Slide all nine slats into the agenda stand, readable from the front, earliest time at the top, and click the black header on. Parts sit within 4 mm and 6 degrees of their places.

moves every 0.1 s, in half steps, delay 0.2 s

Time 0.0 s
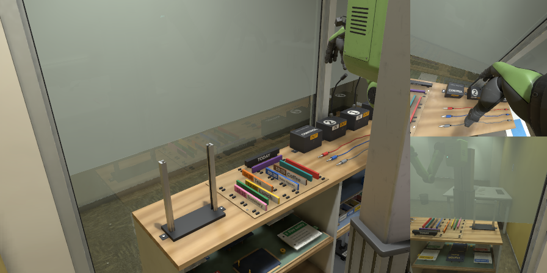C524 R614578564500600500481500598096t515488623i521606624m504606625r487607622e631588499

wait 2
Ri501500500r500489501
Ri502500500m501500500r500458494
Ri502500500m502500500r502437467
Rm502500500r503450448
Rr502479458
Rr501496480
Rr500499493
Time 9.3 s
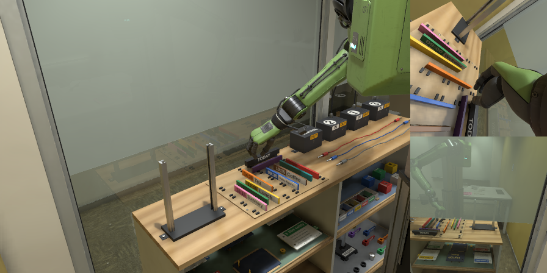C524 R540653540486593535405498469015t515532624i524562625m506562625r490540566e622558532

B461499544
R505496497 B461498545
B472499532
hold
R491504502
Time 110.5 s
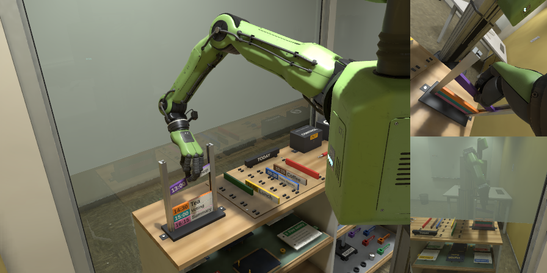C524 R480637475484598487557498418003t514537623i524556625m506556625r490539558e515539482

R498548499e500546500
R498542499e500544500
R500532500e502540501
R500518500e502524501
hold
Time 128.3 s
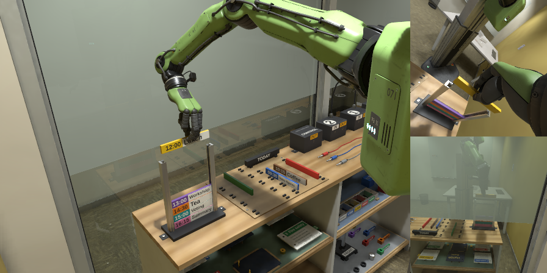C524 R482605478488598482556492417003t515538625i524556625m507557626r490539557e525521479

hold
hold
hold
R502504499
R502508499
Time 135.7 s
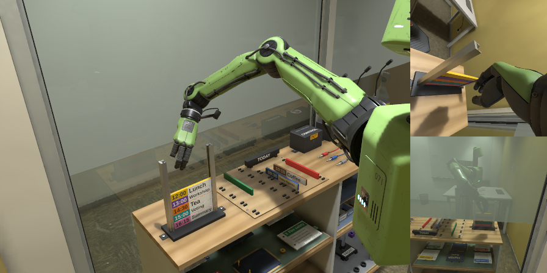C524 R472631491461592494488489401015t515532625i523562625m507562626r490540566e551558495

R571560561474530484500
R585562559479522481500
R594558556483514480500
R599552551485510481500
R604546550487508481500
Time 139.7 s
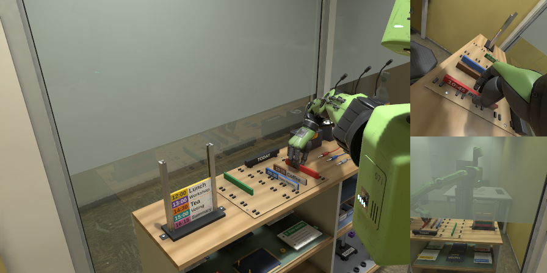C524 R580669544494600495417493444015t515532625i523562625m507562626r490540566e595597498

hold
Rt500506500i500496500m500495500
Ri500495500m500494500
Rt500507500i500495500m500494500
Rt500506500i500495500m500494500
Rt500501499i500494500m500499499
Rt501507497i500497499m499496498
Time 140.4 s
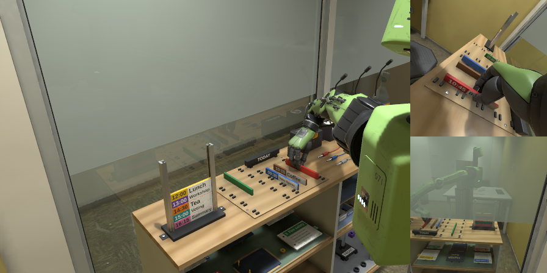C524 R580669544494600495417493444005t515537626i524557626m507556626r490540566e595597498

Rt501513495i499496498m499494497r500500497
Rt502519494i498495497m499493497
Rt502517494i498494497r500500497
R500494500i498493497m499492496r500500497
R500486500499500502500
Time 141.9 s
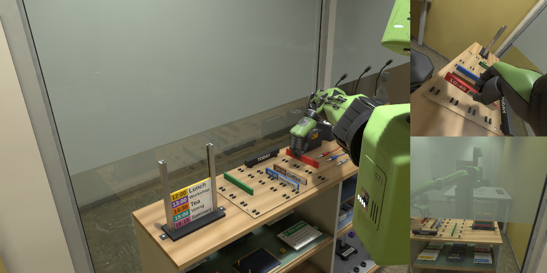C524 R580658545489599490418485445003t515538625i524556625m506556626r490542556e593597499

Rr500498501
hold
hold
Rr500498501
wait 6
R501498498
R501492498e500492500
R500482500e500482500
R500474500e500474500
R501466498e500466500
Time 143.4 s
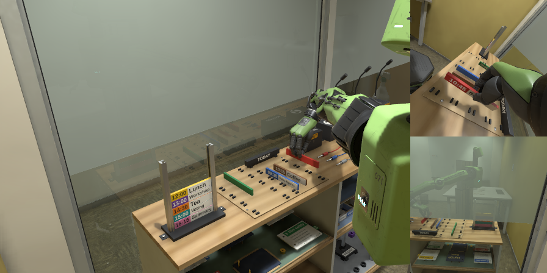C524 R580657545489599490418485444003t515538625i524556625m506556626r490539558e593595499

R499458498e500458500
R499452498e500454500
R501446498e498454501
R500444500e498454501
R498448499e498454501
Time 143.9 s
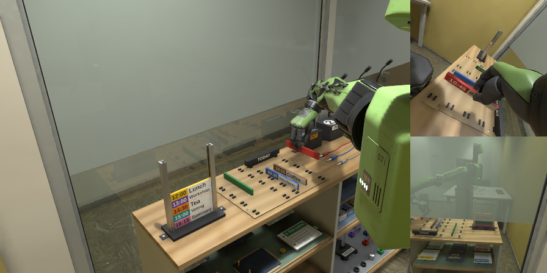C524 R580645545489599490418485444003t515538625i524556625m506556626r490539558e593585499

R499450498e498454499
R501452498e500454500
R501454498e500456500
R501454498e500456500
R501452498e500456500
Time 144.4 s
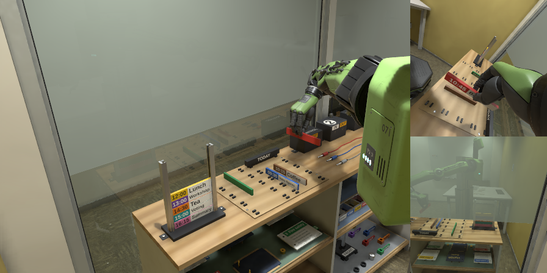C524 R580633545488599490418485444003t515538625i524556625m506556626r490539558e593572499

R501452498e500454500
R499452498e500454500
R499452498e500454500
R501452498e500454500
R501452498e500454500
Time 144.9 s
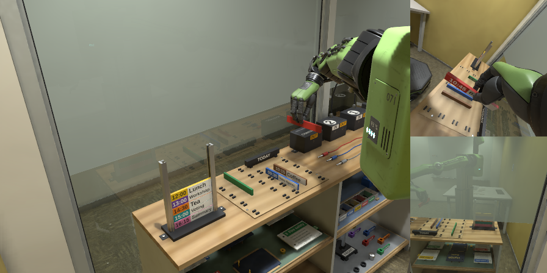C524 R580621545488599490418485444003t515538625i524556625m506556626r490539558e593560499

R501452498e500454500
R499450498e500454500
R499452498e500454500
R499452498e500454500
R501452498e500454500
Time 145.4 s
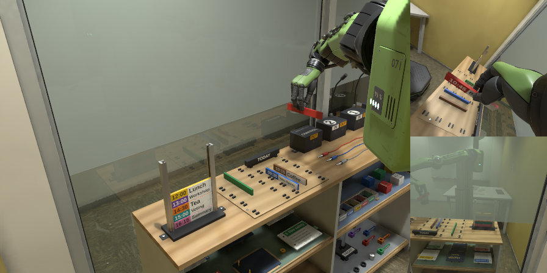C524 R580607545488599490418485444003t515538625i524556625m506556626r490539558e593547499

R501452498e500454500
R501454498e500454500
R501452498e500454500
R501452498e500454500
R499456498e500454500
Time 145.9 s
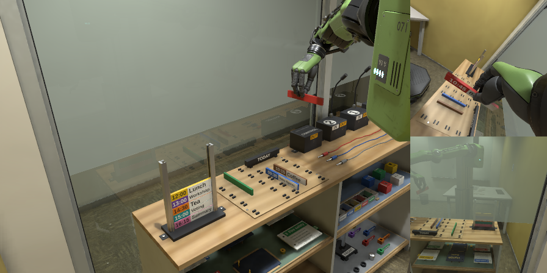C524 R580596545488599490418485444003t515538625i524556625m506556626r490539558e593535499

R499462498e502456499
R501470498e502464499
R500480500e502476501
R500488500e500490500
hold
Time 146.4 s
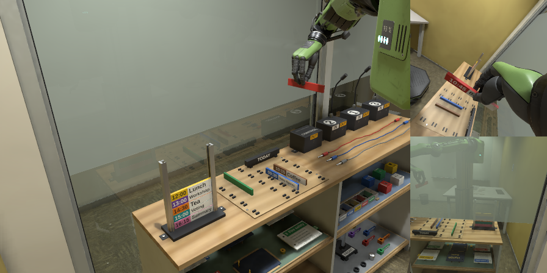C524 R580586544489599490418485444003t515538625i524556625m506556626r490539558e593525499

hold
hold
R480510502500506500500
R456526506498512499500
R427544507496520499500
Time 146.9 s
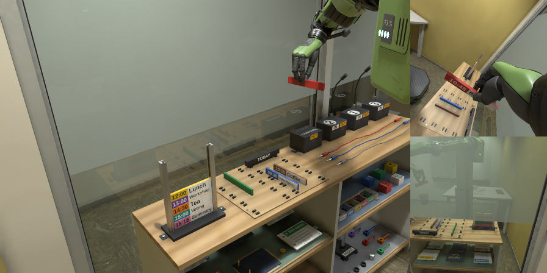C524 R579586545488599490417485446003t515538625i524556625m506556626r490539558e593524499

R404556506499524498500
R393564503499526498500
R392562497500526500500
R393560488501526502500
R393558482503526503500
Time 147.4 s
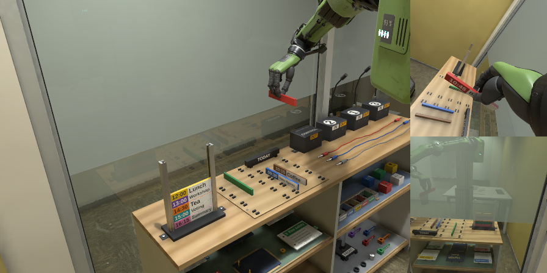C524 R552602545488599491407485466003t515538625i524556625m506556626r490538558e589524499

R390554475503526503500
R389548466505526506500
R389544458506526506500
R392538450506528506500
R394530443506530506500
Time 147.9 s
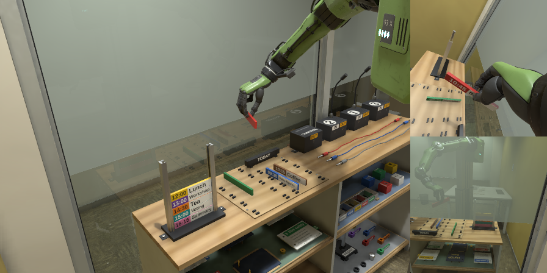C524 R526614538484599496402483486003t515538625i524556625m506556626r490538558e587526499

R400522436506530506500
R408512432508530509500
R417500429508530509500
R425490429506532508500
R437482431506534508500
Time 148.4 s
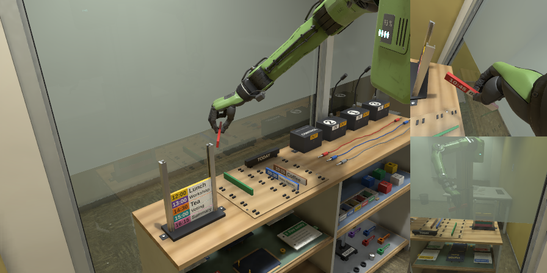C524 R499619520478597508404477514003t515538625i524556625m506556626r490538558e587530498

R447472434506534506500
R455468436506536506500
R465464437505538506500
R473462437501538502500
R483462440498540499500
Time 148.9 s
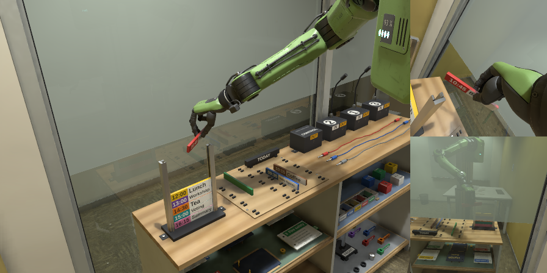C524 R487611503477595520414471543003t515538625i524556625m506556626r490538558e587542493

R488466438494542498500
R488472429487544494500
R488480423483542488500
R485490424479532487500
R484498435481520488500
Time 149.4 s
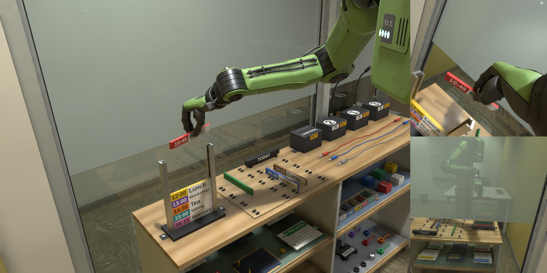C524 R484604487488598518433479571003t515538625i524556625m506556626r490538558e579564478

R490504457486512492500
R494504477491506495500
R498502491
hold
hold
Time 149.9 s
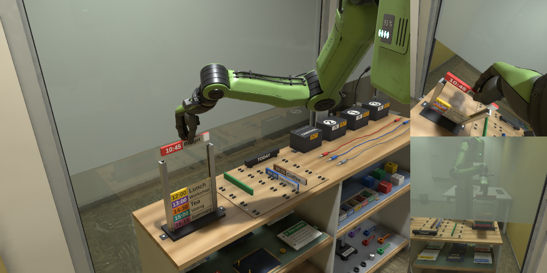C524 R482604476496600507440491580003t515538625i524556625m506556626r490538558e571573468

hold
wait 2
R501504502
R501508504
R499514502499500498500
R500516500
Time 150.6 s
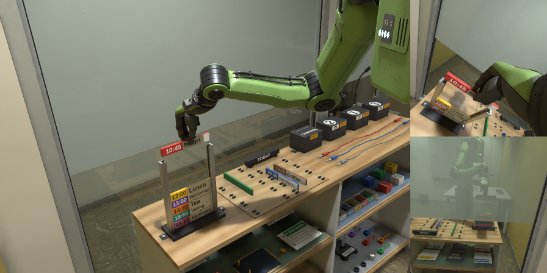C524 R482605476496600507440491580003t515538625i524556625m506556626r490538558e571573468

R500518500498500499500
R500518500498500499500
R500518500498500499500
R500518500498500499500
R500514500
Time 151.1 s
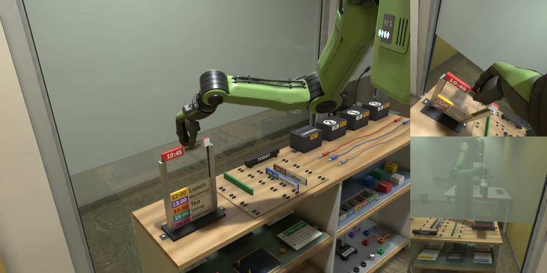C524 R482609477497600506440494580003t515538625i524556625m506556626r490538558e571574466

hold
R500502500
hold
hold
hold
hold
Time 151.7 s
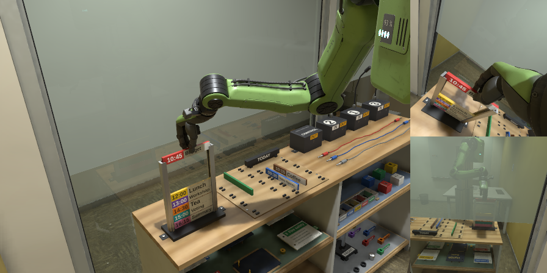C524 R482611477497600505440494580003t515538625i524556625m506556626r490538558e571574466

hold
hold
R499498498
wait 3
R500504500
R500514500e498514499
R501530498e498532499
R501544498e498546499
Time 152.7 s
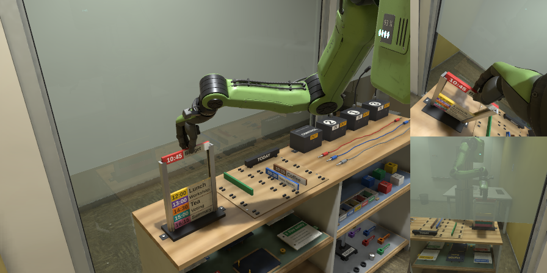C524 R481612477497600505440494580003t515538625i524556625m506556626r490538558e571575466

R498554499500500500500e499548498
R500560500e501550496
R501554498e501548496
R501548498e501546498
R499544498e498546499
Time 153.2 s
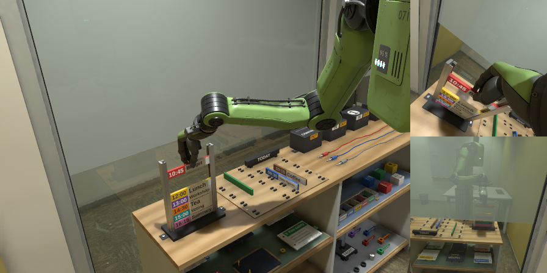C524 R482628476497600504440495580003t515538625i524556625m506555625r490538558e572588465

R498544499e498546499
R501538498e498544501
R501526498e498534501
hold
hold
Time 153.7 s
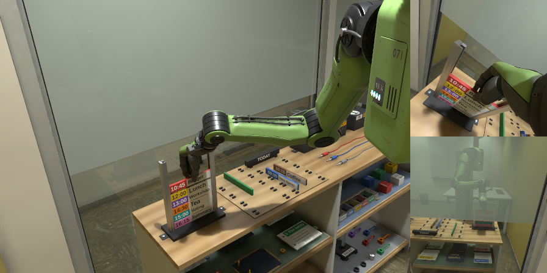C524 R481637476497600505440495580003t515538625i524556625m506555625r490538558e571599466

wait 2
Rt501514496i499493498m500493497r500499501
Rt500506498i499497499m500497499
Rt500499500i500501500m500501500r500501500
Rt500498500i500502500m500502500r500501499
Rt500497500i500503500m500503500
Rt500497500i500504500m500504500
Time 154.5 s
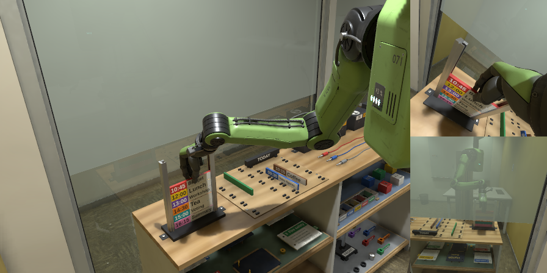C524 R481637476497600505440495580007t515536625i524558626m506557626r490539558e571599466

Rt500496500i500504500m500504500r500500503
Ri500502500r500500505
Rr500501506
hold
Rr500501503
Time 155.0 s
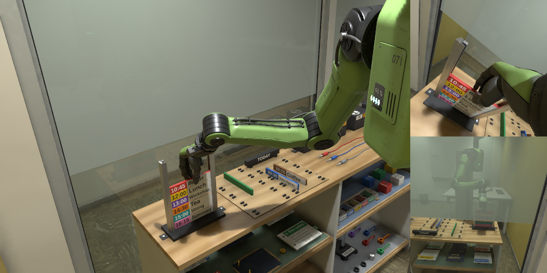C524 R481637476497600505440495580015t515532625i524562625m506562626r490539561e571599466

R500496500r500501502
R500488500
R500478500502500501500
R500470500503500503500
R501470498503500503500
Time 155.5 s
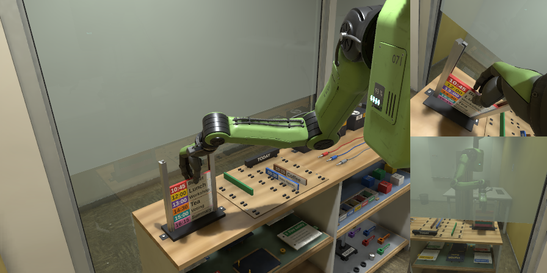C524 R481634476497600506440494580015t515531625i524562625m506562626r490540566e571599466

R501476498
R500486500502500501500
R500494500
hold
hold
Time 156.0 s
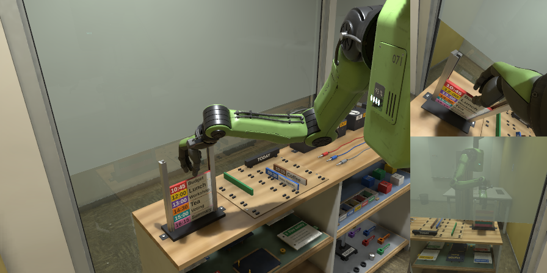C524 R481629476495600508440491580015t515531625i524562625m506562626r490540566e571598468

hold
R500494500
R500480500e498482499
R500464500e498464499
R500452500e498454499
R502444501e498452501
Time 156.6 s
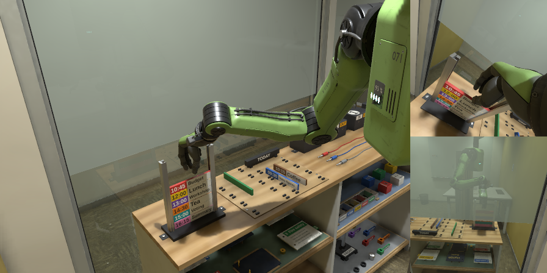C524 R481625476495600508440491580015t515531625i524562625m506562626r490540566e570594468

R500446500e498452501
R500450500e498454499
R500454500e498454499
R500454500e500454500
R500460500e502456499
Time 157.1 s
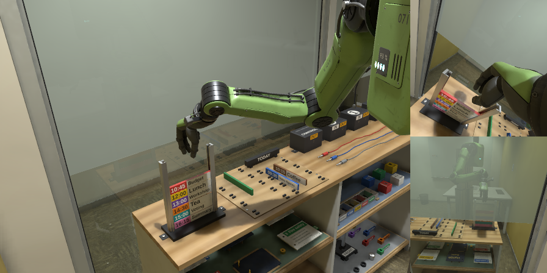C524 R481612476496600508440491580015t515531625i524562625m506562626r490540566e570581468

R502474501e502464499
R502490501
hold
hold
R498498499
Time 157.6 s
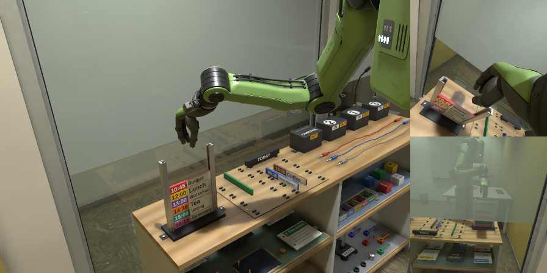C524 R482606476496600508440491580015t515531625i524562625m506562626r490540566e571574468

hold
R506498500500502500500
R527494502500508500500
R553490506500518500500
R584490511502530501500
R606494517502540499500
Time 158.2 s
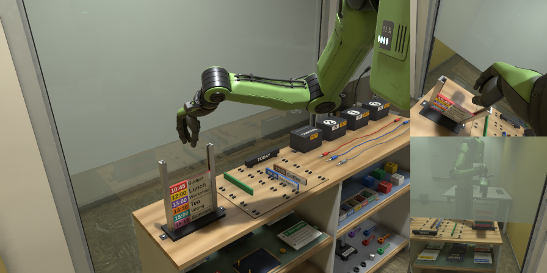C524 R485605477496600508443491582015t515531625i524562625m506562626r490540566e574573470

R606510530504546499500
R594526543504550501500
R579546557506552502500
R567560568506552500500
R556568576506550500500
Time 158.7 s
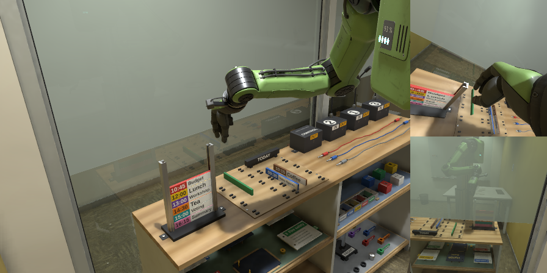C524 R510608484498599512479488597015t515531625i524562625m506562626r490540566e587564479

R552572576506546502500
R553576574506542502500
R555576573506540502500
R558574572508538502500
R563572569508536502500
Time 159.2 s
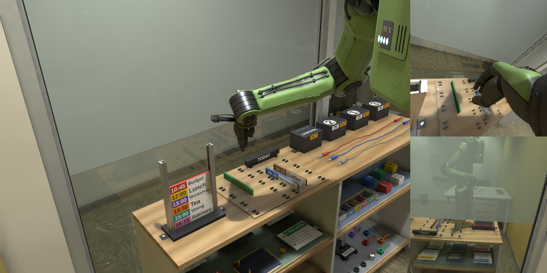C524 R526629506504598517524482595015t515531625i524562625m506562626r490540566e590566477

R569572563508536502500
R572572557507536504500
R578570553509536505500
R585566549511538505500
R592562542512538508500
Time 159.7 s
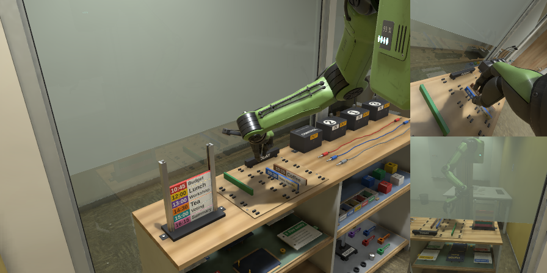C524 R542647521507597521552478583015t515531625i524562625m506562626r490540566e588570474

R590554536512536508500
R577540528512532508500
R557526519512524508500
R534512512509516505500
R517504505
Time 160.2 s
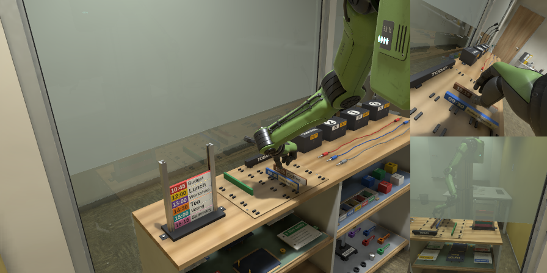C524 R564661531508595529576475560015t515531625i524562625m506562626r490540566e586573470

R506500502502502501500
hold
hold
hold
hold
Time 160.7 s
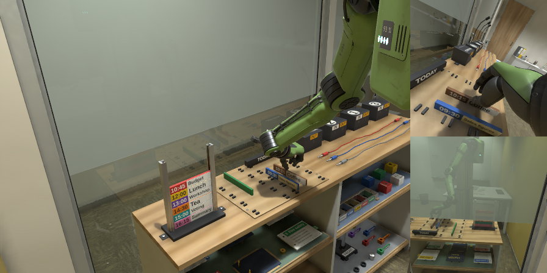C524 R567662532508595532580475555015t515531625i524562625m506562626r490540566e586573470

R500510500498500501500
R500520500496500501500
R500524500493500502500
R500522500495500503500
R500520500495500503500
R500518500495500503500
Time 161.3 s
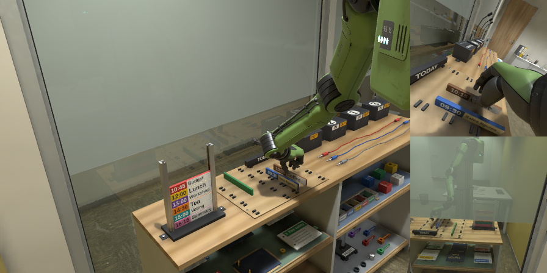C524 R567667532507596528580478556015t515531625i524562625m506562626r490540566e582575468

R500514500
R500510500498500501500
R500506500
hold
hold
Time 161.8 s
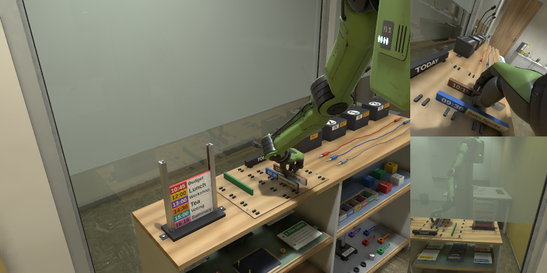C524 R567670533505597525580481557015t515531625i524562625m506562626r490540566e578575467

hold
Rt500507500i500495500m500494500
hold
Rt500507500i500494500m500494500
Rt500505499i500494499m500494499
R500496500t501506498i499498499m500497498
R500492500501500498500t501511496i499497498m500496497r500500498
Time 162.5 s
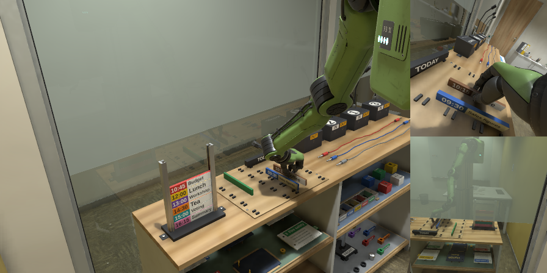C524 R568670532505597525580481557005t515536626i524557626m506557626r490540566e578575467

R500484500504500495500t502517494i498495498m500494497r500500497
R498474499504500495500t502517494i498493498m499493497r500500497
R498468499506500494500r500500497
R499466498506500494500i499492497r500500497
R499466498506500494500r500500497
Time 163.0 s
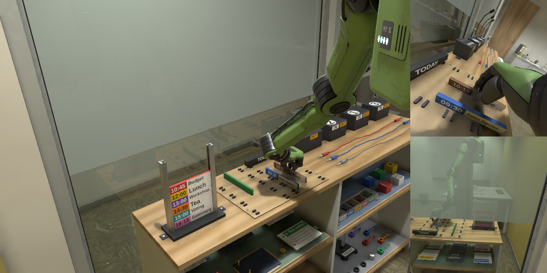C524 R567666532508596527580477556003t515538625i523557626m506556626r490540563e582574469

R499470498504500493500
R498478499t501515494i499493497r500501497
R498490499501500498500
hold
Ri498494498r500501498
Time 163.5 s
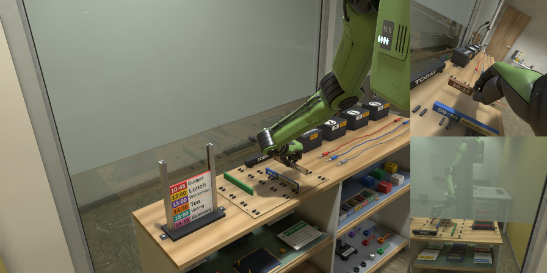C524 R567659532513594531578471555003t515538625i524556625m506556626r490541558e585573471

hold
Rr500498500
Rr500498501
hold
Rr500499501
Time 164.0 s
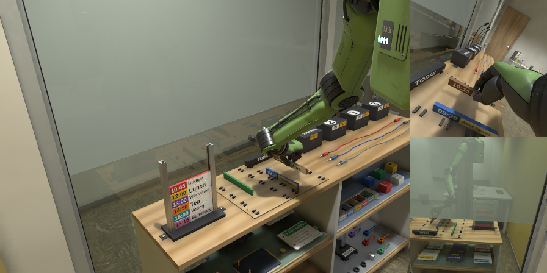C524 R567659532513594531578471555003t515538624i523557625m506556626r490540557e585573470

hold
Rr500499501
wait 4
R483488493498494499500
R465476485495484496500
R444460472491472495500
R427450457487464494500
R420446447485458493500
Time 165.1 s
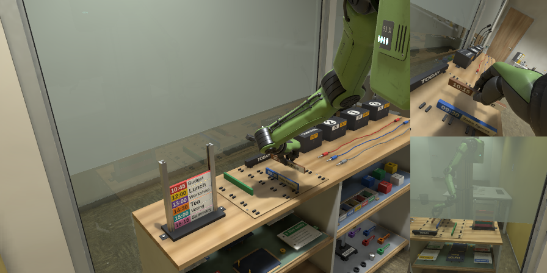C524 R562656530513595530573471562003t515538624i523557625m506556626r490539558e588571472

R419448442483458493500
R420454438483456495500
R419458438481456494500
R415464441481458492500
R411470444480458490500
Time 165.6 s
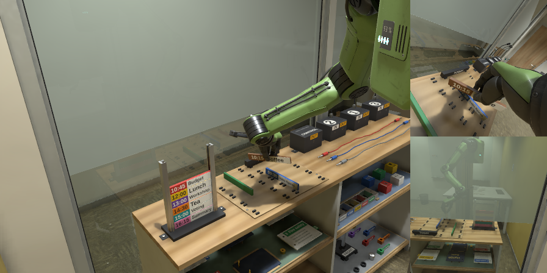C524 R542642515508598520543478588003t515538624i523557625m506556626r490539558e592567475

R413480455482464490500
R426488467486472492500
R455496482491484495500
R485500493
hold
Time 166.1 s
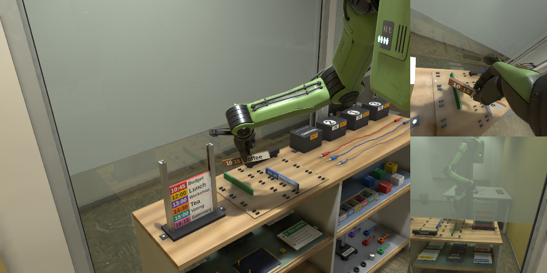C524 R520636503512599508511491599003t515538624i523557625m506556626r490539558e584571473

hold
hold
R509496511505492506500
R518488522508482509500
R523478522509468513500
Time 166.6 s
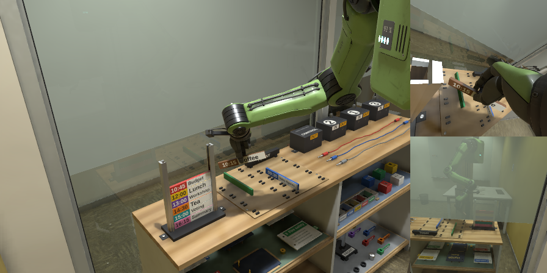C524 R520636503512599508510491599003t515538624i523557625m506556626r490539558e586570473

R515468513506456516500
R485454493504454516500
R450442479503460511500
R418434481506478506500
R402432493508496502500
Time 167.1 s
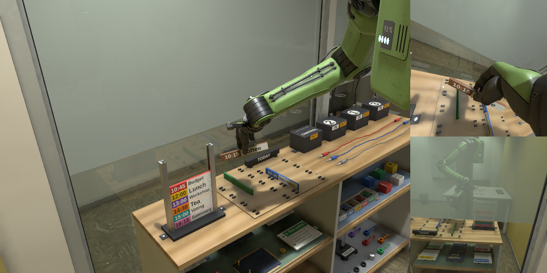C524 R519626505494599515476484596003t515538624i523557625m506556626r490539558e595553486

R394430491504508499500
R397430481497512497500
R400434464491508495500
R407440447487500496500
R415450430485486502500
